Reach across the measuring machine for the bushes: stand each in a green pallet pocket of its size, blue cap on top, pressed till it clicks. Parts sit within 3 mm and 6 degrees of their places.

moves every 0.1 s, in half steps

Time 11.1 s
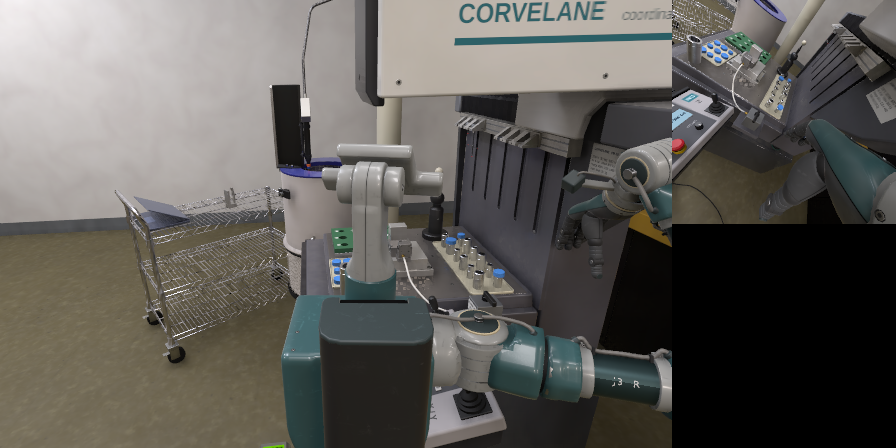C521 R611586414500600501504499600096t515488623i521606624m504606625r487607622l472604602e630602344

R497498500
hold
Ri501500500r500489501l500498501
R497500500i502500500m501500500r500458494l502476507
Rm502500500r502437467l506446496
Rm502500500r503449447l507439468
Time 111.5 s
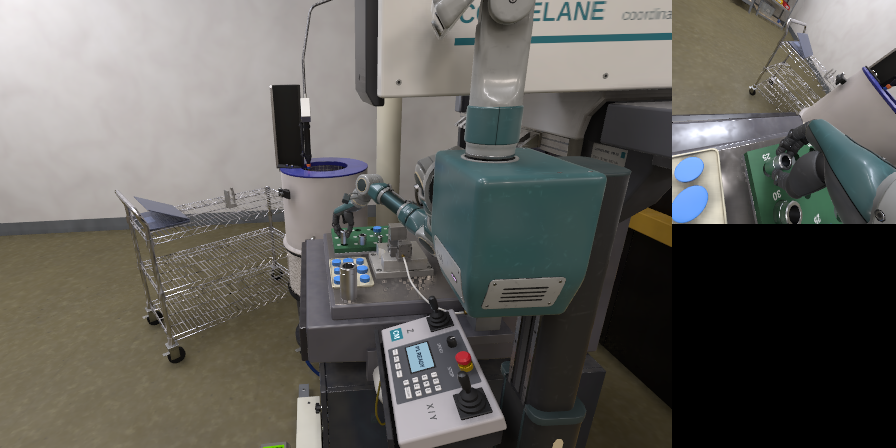C521 R503638576500600500424500565017t515531624i523564625m505563625r490543556l478541551e567608495

Rt500516495
R502498497
R501498498
hold
hold
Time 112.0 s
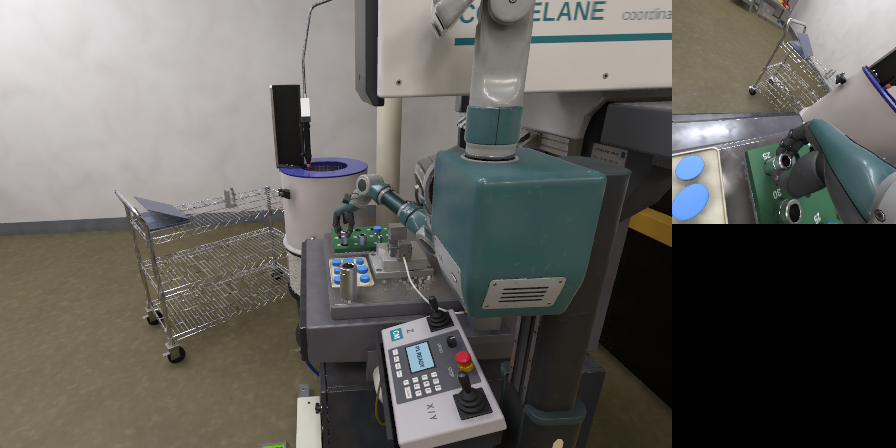C521 R504638576500600500424500565017t515531624i523564625m505563625r490543556l478541551e568608494

R501500498
R502502501
hold
hold
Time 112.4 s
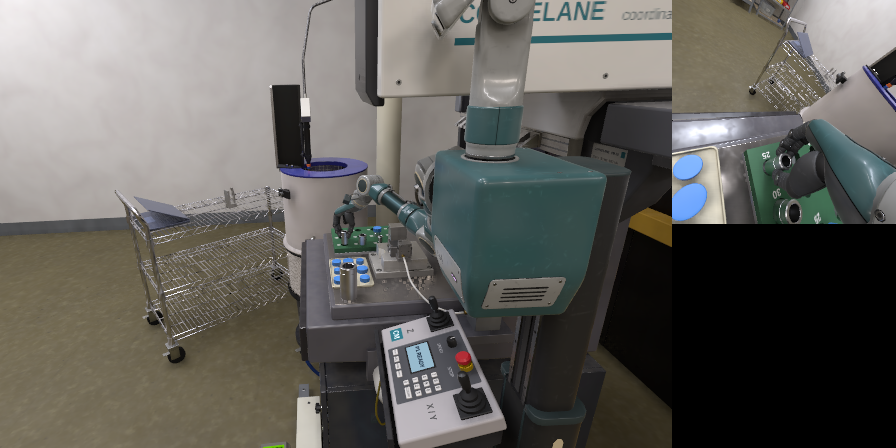C521 R504639576500600500424500565017t515531624i523564625m505563625r490543556l478541551e568608494

hold
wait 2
R499498494502500501500
R499500494504500501500
R499504494
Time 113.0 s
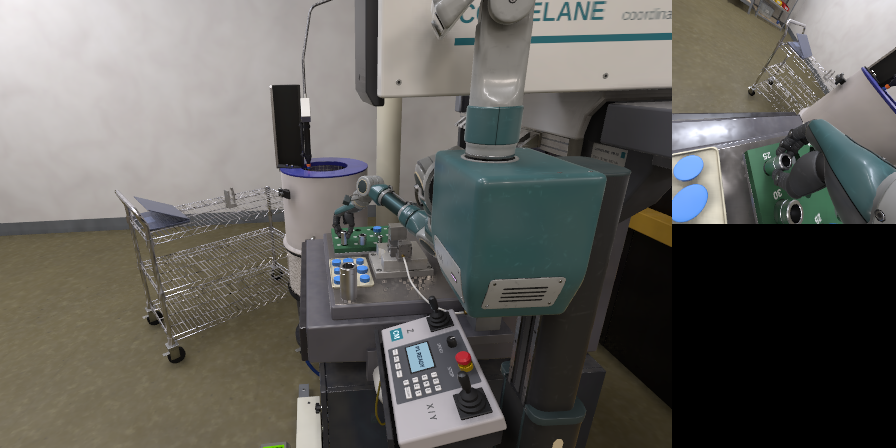C521 R503639576500600502424499565017t515531624i523564625m505563625r490543556l478541551e568608494

R501506496
R500512497
R501516498
R501520498
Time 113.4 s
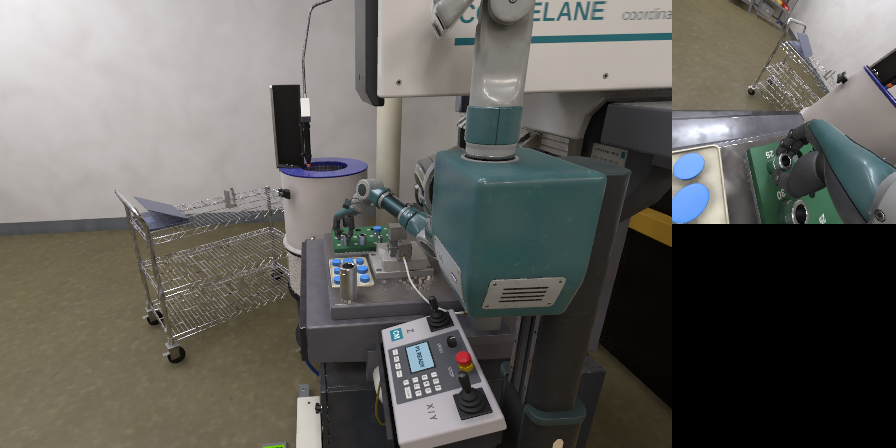C521 R503642576500600502424499565017t515531624i523564625m505563625r490543556l478541551e568609493

R501518498
hold
R500502497
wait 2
Rt500508498i500496499m500495498
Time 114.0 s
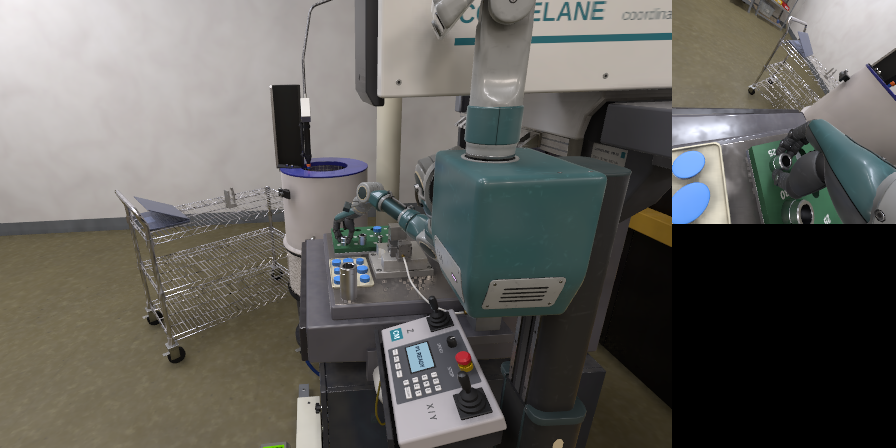C521 R504644576500600502424499565017t515531624i523564625m505563625r490543556l478541551e568610492

Rt501500500i500500501m500499500
Rt500499500i500501500m500501500
Rt500499500i500502500m500502500
Rt500499500i500502500m500502500
Rt500498500i500503500m500503500
Rt500497500
Rt500498500i500500499
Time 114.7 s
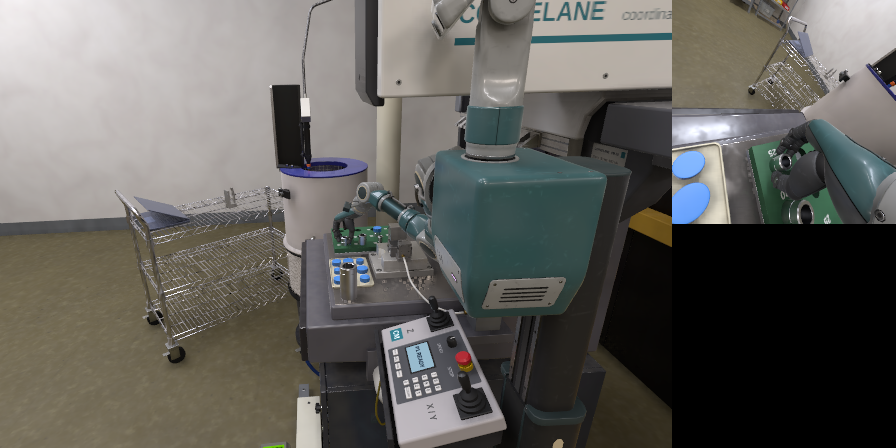C521 R503644576500600502424499565026t515527624i524568625m505567625r490543556l478541551e568610492

Rt500498500i500501500m500502500r500498504l500500503
Rt500498500m501502500r500499504l500499503
R501490496r500498507l501498506
R501476496
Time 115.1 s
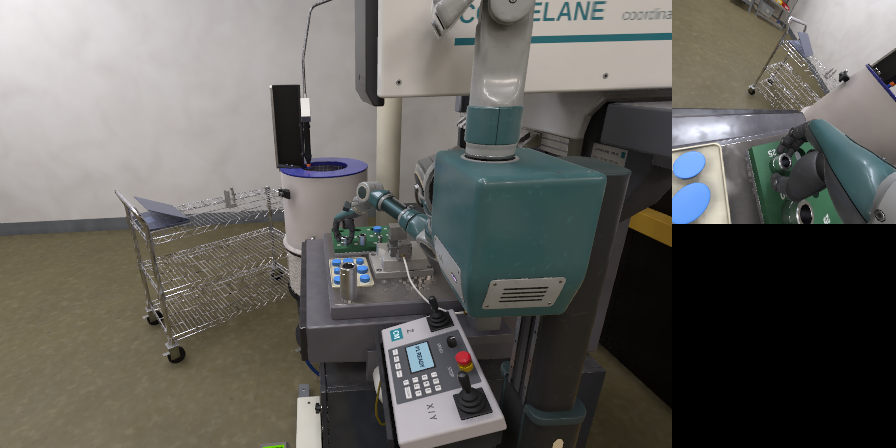C521 R503643575500600502424499565029t515525624i524569625m506569625r490541562l478540556e568610492

R507460498r500500503l500500503
R517450498r500500502l500500502
R541452496500508500500r500500502l500500502
R572462496500520500500
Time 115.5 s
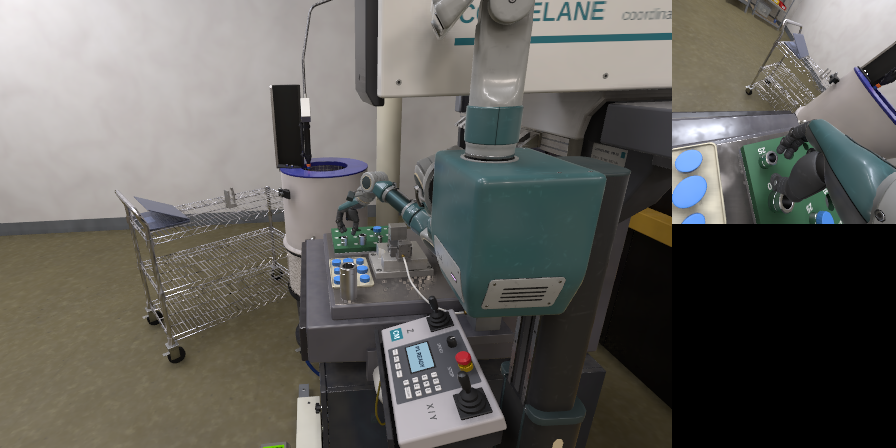C521 R509634575500600502427498568029t515525624i524569625m506569625r490541565l478539559e570608493

R593478494500532500500r500500502
R596488494499536502500
R589496493497538500500
R583500494498538499500
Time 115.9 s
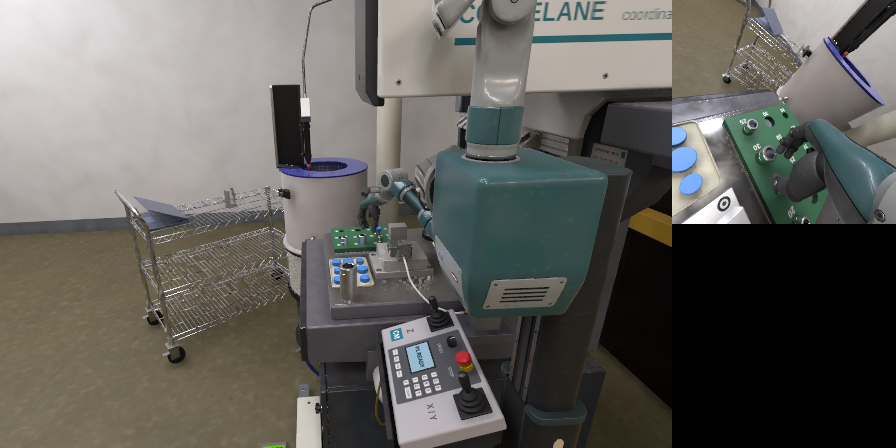C521 R528632574499600501446499584029t515525624i524569625m506569625r490541566l478539559e578612487

R578500495498540499500
R576500496500540500500
R576498496500538500500
R578498495500538497500
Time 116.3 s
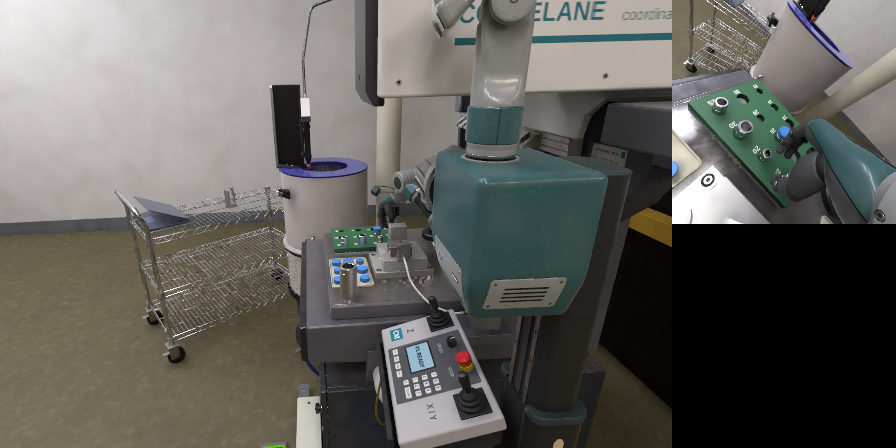C521 R544632574499600501471499596029t515525624i524569625m506569625r490541566l478539559e583615481

R579498493498538499500
R583498491500538500500
R592500486500536500500
R601498478498534499500
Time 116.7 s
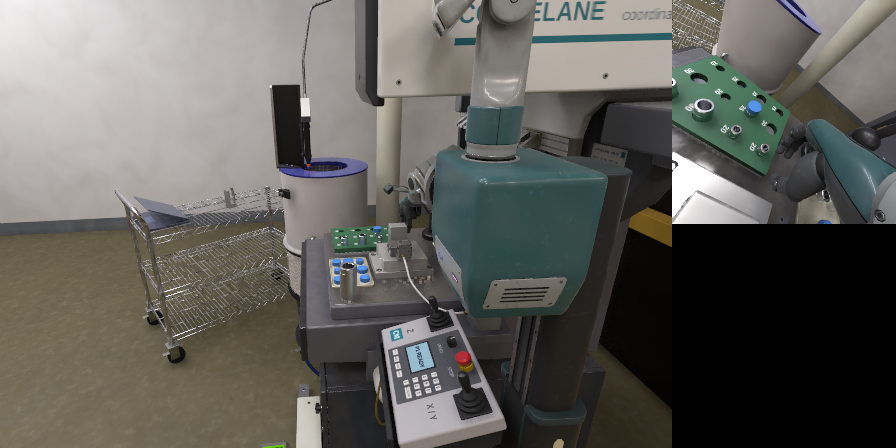C521 R562632572499600500497500600029t515525624i524569625m506569625r490541566l478539559e586617476

R606498466498526499500
R604498455
R599498445501504498500
R593498436
